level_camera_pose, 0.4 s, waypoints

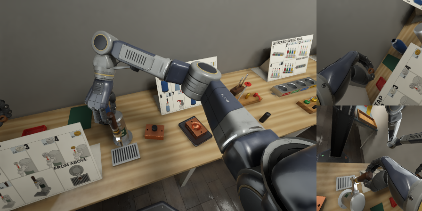R -173 405 304, 1 100 0, -30 1 -95, 25, tips 15 28 124, 24 67 125, 6 67 125, -10 43 56, -22 42 51. L -482 349 252, -21 94 27, -11 25 -96, 14, tips 15 -31 124, 24 -60 125, 7 -60 125, -10 -43 56, -22 -42 51. Base. Head -17 49. Camera 726, 0 75 66, 100 0 0
R457601326501600500470501405025t500500500i500500500m500500500r500500500l500500500 L379587313479594527489525404014t500500500i500500500m500500500r500500500l500500500 B500500500 E500500

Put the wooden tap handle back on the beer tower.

R457602326501600500408501460010t500515496i499493498m500492497 L380587313479594527489525404000t501490497i499507498m500503499l501501501 E501500
